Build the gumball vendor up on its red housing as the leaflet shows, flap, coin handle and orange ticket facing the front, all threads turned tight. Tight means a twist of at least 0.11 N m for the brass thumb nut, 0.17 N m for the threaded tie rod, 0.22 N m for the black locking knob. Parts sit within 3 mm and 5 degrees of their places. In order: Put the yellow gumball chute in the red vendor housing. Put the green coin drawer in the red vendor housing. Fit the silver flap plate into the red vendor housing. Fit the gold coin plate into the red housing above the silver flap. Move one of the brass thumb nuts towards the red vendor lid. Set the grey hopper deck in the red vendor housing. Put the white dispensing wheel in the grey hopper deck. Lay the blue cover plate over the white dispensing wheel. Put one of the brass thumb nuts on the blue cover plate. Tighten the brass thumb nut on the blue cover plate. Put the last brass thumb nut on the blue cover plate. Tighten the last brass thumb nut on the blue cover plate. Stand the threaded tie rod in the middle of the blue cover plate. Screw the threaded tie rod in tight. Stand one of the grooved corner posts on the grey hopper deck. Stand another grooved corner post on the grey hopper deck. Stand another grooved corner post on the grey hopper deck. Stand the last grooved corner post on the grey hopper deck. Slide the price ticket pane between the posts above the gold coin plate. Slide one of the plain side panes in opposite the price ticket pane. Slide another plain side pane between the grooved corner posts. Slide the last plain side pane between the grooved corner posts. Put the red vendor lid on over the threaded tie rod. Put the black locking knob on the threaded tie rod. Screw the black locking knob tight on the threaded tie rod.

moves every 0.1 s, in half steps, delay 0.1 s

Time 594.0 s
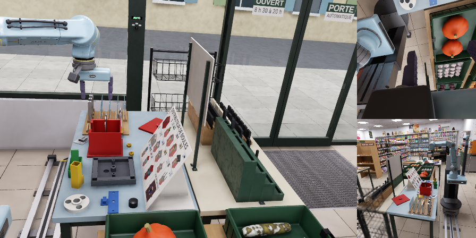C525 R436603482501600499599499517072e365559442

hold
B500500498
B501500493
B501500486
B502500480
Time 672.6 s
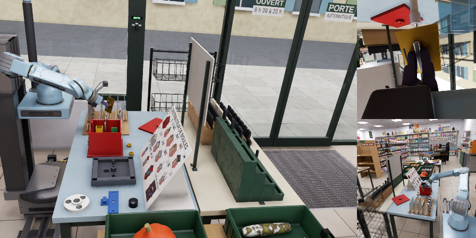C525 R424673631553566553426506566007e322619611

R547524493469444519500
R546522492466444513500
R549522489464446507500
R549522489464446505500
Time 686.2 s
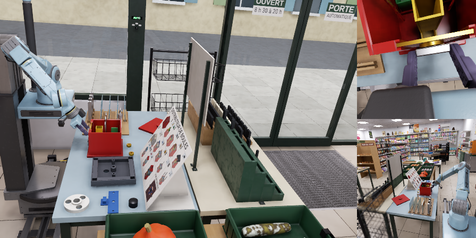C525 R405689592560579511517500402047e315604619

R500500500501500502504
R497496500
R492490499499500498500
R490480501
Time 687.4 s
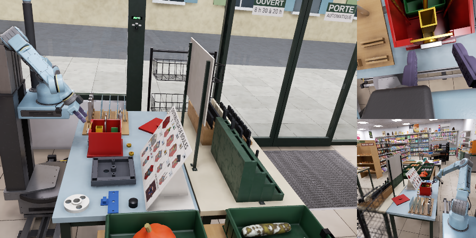C525 R403672592560579511517500401052e312594627

hold
hold
B500498500
B500491500
B500480500
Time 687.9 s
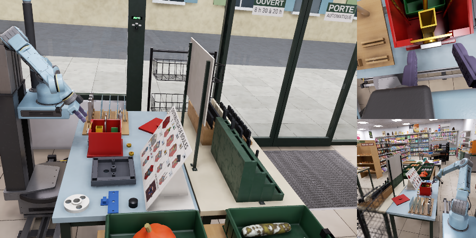C525 R403672591560579511517500402051e312594625

B499470500
B499461500
B499453501
B498446501
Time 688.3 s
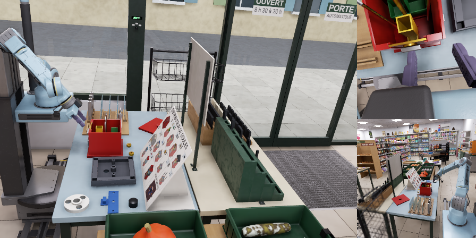C525 R407672575560579511517500402051e315594610

B499441501
B499438500
B498435500
B498435501
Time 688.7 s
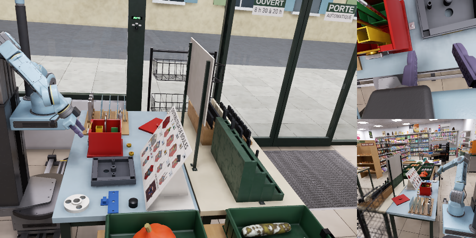C525 R411672548560579511517500402052e320594583

B498437501
R501500502 B498439501
B499443500
B499448500
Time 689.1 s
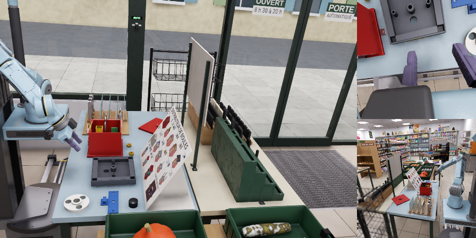C525 R416672522560579511518500402052e325594556

B498457500
R497498503499500498500 B499465501
R500500500 B500475500
B499485500
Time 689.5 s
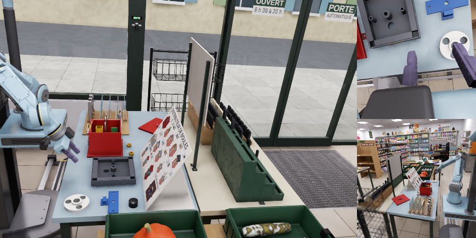C525 R419672507560579511518500402052e327594541

hold
hold
hold
hold
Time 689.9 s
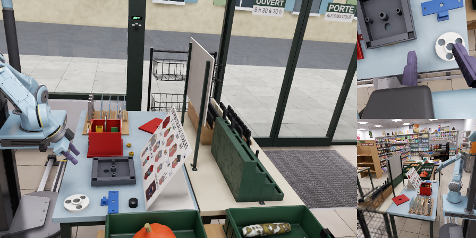C525 R419672506560579511518500402052e327594540

hold
R501500502500500500484
R508502512501504504500
R517504525502510509500
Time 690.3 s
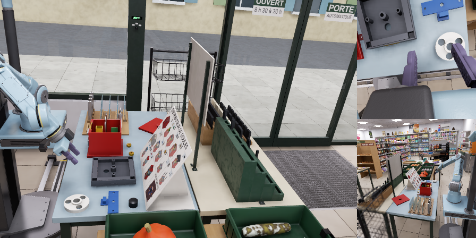C525 R419672506560579511517500402046e327594540

R527506543505516515500
R533508556507522520500
R541510565508524522500
R542510570508526525500
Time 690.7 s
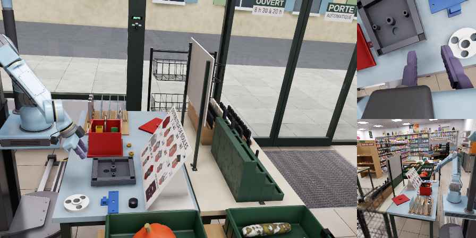C525 R427674518550586507501507400036e342585549

R542510570508528525500
R543508574508526525500
R540510571508526525500
R542510570508526525500
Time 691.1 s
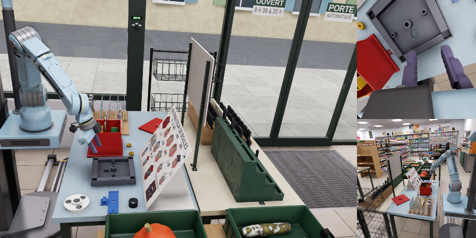C525 R436676533534594504479512403036e361579563

R543508571508526525500
R543508571508526525500
R543508574508526525500
R542510572508526525500
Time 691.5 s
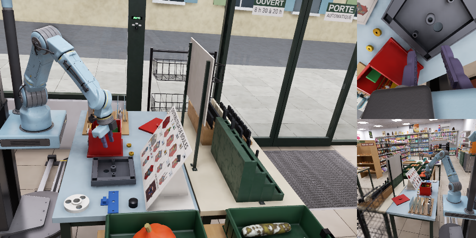C525 R445678549518598505458512410036e376579574

R542510572508526525500
R542510572508526525500
R543510574508526525500
R543514577510526523500
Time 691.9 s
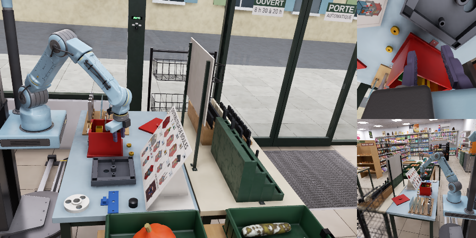C525 R455680565501600509439508421036e390584582

R542528572510526523500
R537542564508524522500
R529558549506518516500
R520568535504512510500e544548499
